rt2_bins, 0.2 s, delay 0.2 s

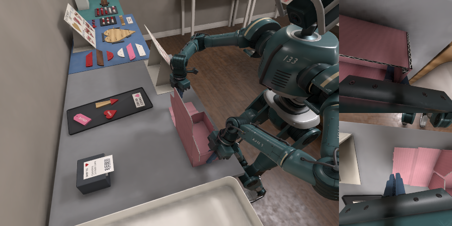R 465 -197 83, 0 -2 -100, -34 94 -2, 4. L 455 170 25, 44 0 -90, -2 100 -1, 8. Base. Camera 695 557 756, -15 -69 -71, -96 27 -5

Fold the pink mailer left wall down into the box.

0 128 123 105 127 128 112 255 128 129 128 128 128 128 246 128 128 128
